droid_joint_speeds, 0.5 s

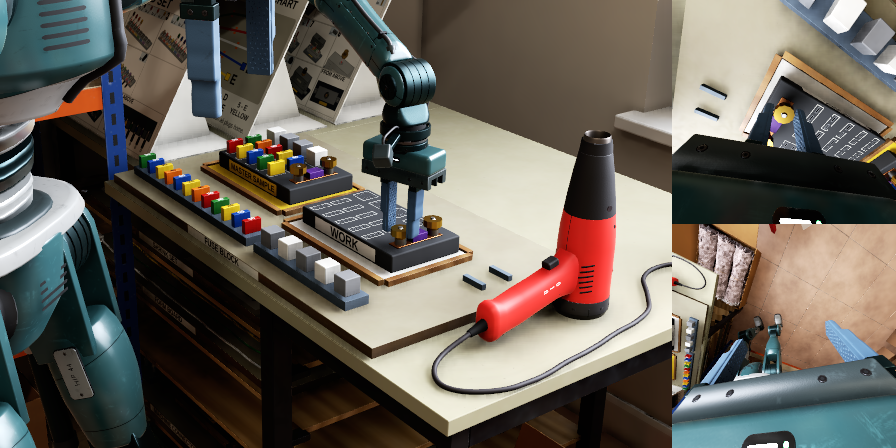R joints -20 134 32 103 -49 86 -148, 405 -299 1249, 0 0 -100, 0 -100 0, 110. L joints 73 63 -104 99 77 -64 -71, 411 339 860, -1 0 -100, -93 37 1, 29. Torso joints 485. Base. Camera 701 -1093 1491, -24 89 -40, 96 26 1

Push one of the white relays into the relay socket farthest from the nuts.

[0.00, 0.00, 0.00, 0.00, 0.00, 0.00, 0.00, 0.00, -0.03, 0.00, 0.03, 0.00, -0.02, -0.02, 0.38, 0.69, 0.000, 0.000, 0.000, 0.000]
